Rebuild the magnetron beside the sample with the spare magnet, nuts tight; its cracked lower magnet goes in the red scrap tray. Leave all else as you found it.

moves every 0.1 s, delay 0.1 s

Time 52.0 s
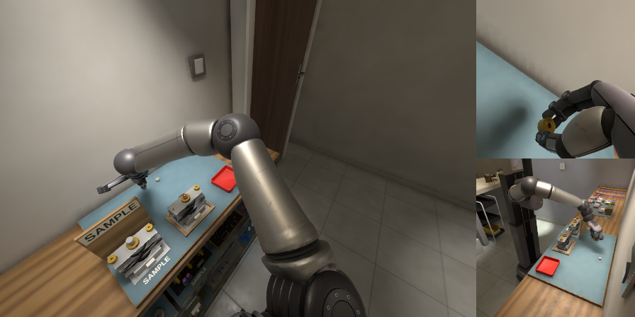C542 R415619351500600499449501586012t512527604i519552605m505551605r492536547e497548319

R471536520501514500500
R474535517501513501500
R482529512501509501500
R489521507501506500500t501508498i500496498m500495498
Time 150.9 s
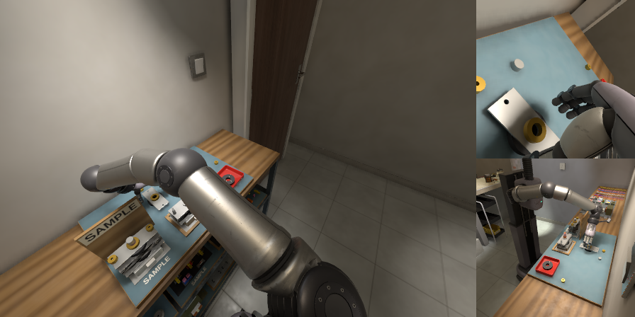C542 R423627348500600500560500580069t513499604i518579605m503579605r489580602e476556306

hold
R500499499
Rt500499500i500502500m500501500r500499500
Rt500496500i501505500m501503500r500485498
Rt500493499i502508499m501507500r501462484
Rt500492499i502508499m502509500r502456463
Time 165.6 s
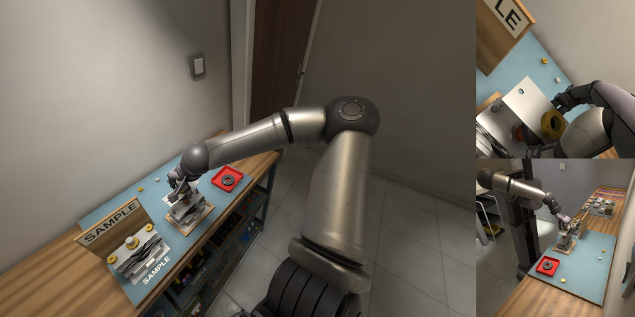C542 R458606334501600499420501560049t513509605i520571605m505570605r491536547e547536316

R502511498501502501500
R502514497
R500513498
R499510498
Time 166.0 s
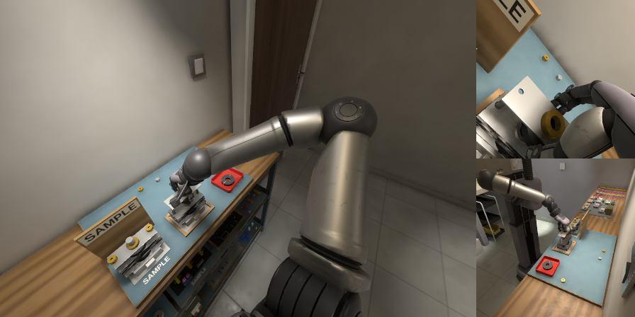C542 R459610334500600500421500561049t513509605i520571605m505570605r491536547e547536317

R499508499
R500507499
R500506499
R500506499
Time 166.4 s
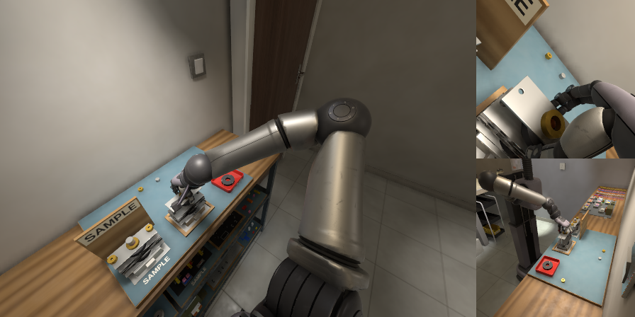C542 R459613334500600500421500561049t513509605i520571605m505570605r491536547e546537318

R500506499
R499508499
R498509499t501515498i499493500m500492499
R498507498t500505500i500497500m500497500
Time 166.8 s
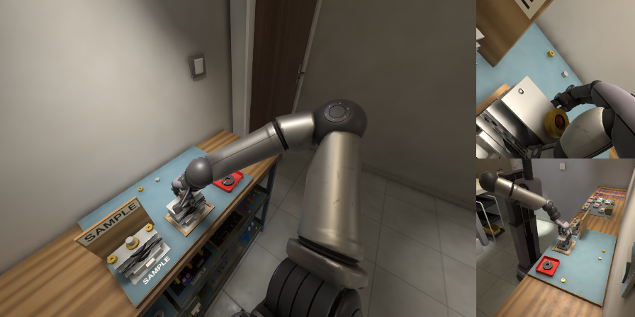C542 R459616334500600500421500561049t513509605i520571605m505570605r491536547e545538319

R499504499t500499500i500501500m500501500
Rt500498500i500502500m500502500
Rt500497500i500504500m500503500
Rt500496500i500504500m500504500
Rt500495500i500505500m500505500r500499503
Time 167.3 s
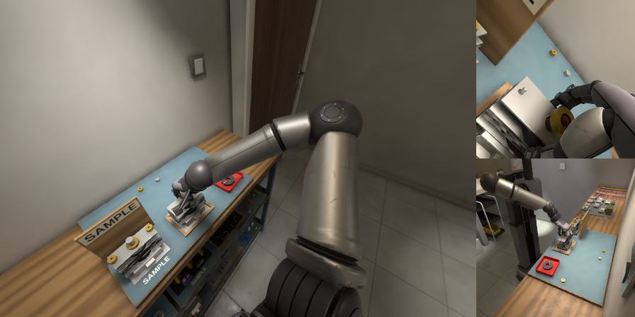C542 R458618334500600500421500561055t512506605i520574605m505573605r491536547e544539320

Ri500503500r500498505
Ri500501500r500498506
Rr500499505
R499499498e501503501
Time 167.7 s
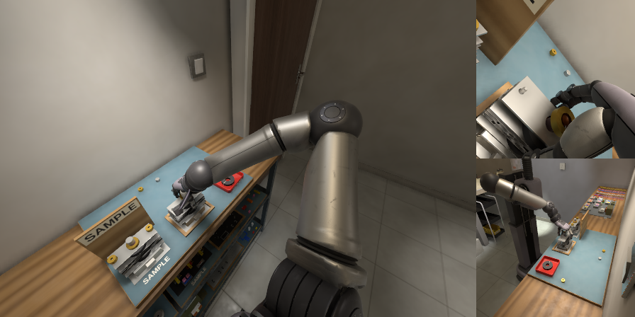C542 R458618334500600500421500561063t512502605i520577605m505577605r492534552e544539320

R495497494r500500502
R491494489500499500500t500503500i500496500m500496500
R487493484i500498500m500498500
R487494482t501509500i499496500m500495500r500500499
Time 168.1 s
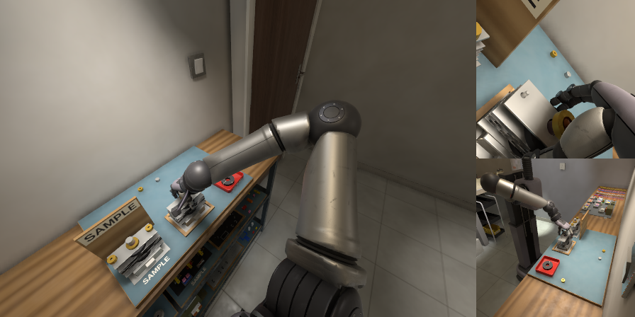C542 R457617333500600500421500561063t512502605i520576605m505577605r492534555e543539320

R489496485t501515499i499493500m500493499r500500497
R493498490t500501500i500497500m500497500r500500501
R498499494t500504500i500496500m500496500r500500501
R501500496t499494500i501501500m500502501r500500502
